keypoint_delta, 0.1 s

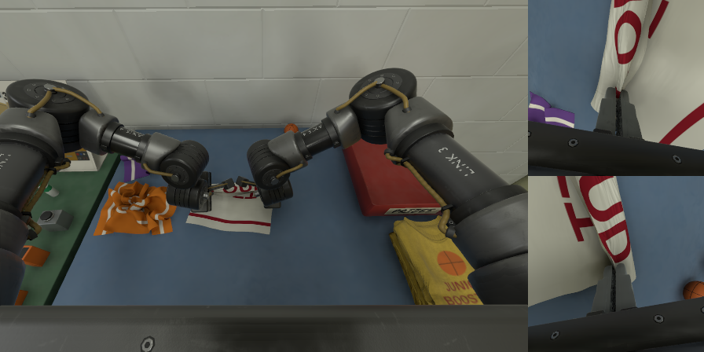R 21 601 380, -1 85 53, -2 -53 85, 3. L -177 598 367, -2 85 53, 3 53 -85, 4. Base. Head 0 54. Camera 1429, 0 81 58, 100 0 0

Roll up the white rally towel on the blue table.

R500499501500505493500496506 L500499501500505491500494508 B500500500 E500500
